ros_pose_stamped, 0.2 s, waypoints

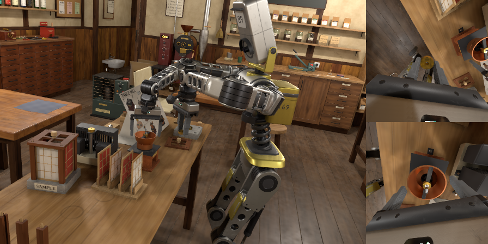R 504 39 153, 1 0 -100, 99 16 1, 110. L 350 192 243, 0 0 -100, 51 -86 0, 32. Base. Camera 422 1307 663, -6 -94 -33, -99 2 11
right_pose: {position: {x: 0.5044, y: 0.0389, z: 0.1529}, orientation: {x: 0.648, y: 0.762, z: 0.002, w: 0.003}}
right_gripper: {position: 0.1100}
left_pose: {position: {x: 0.3503, y: 0.1923, z: 0.2428}, orientation: {x: -0.964, y: -0.264, z: -0.001, w: 0.002}}
left_gripper: {position: 0.0322}
base: {forward: 0.0000, left: 0.0000, turn_left: 0.000}

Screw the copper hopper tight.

right_pose: {position: {x: 0.5017, y: 0.0324, z: 0.1927}, orientation: {x: 0.648, y: 0.762, z: 0.000, w: 0.002}}
left_pose: {position: {x: 0.3654, y: 0.1771, z: 0.2429}, orientation: {x: -0.889, y: -0.458, z: -0.001, w: 0.002}}
left_gripper: {position: 0.0222}
